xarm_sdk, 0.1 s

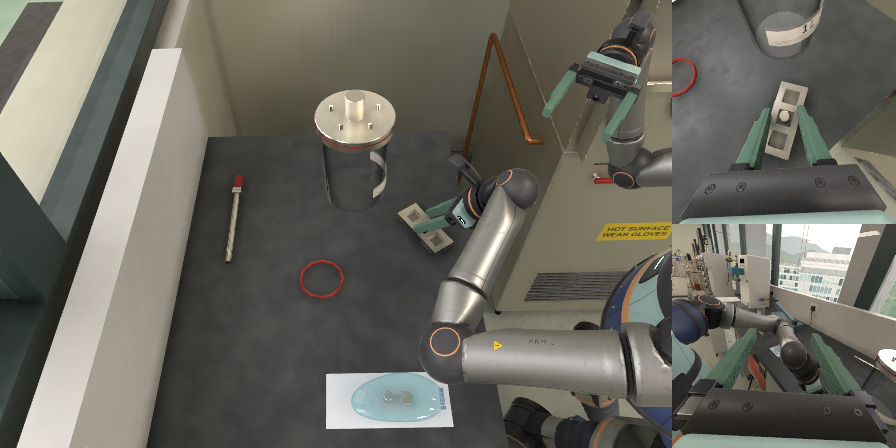R 348 23 311, -14 99 -7, 99 14 0, 80. L 507 141 36, 61 10 -78, 15 -99 -1, 38. Camera 165 710 864, 44 -42 -79, -71 -70 -3
right.set_servo_cartesian([347.9, 23.4, 311.2, 177.0, -86.0, 101.1])
right.set_gripper_position(850)
left.set_servo_cartesian([507.1, 140.7, 35.7, -179.4, -38.3, 8.5])
left.set_gripper_position(400)

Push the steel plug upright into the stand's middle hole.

left.set_servo_cartesian([501.4, 140.2, 52.6, -179.4, -38.3, 8.5])
left.set_gripper_position(426)
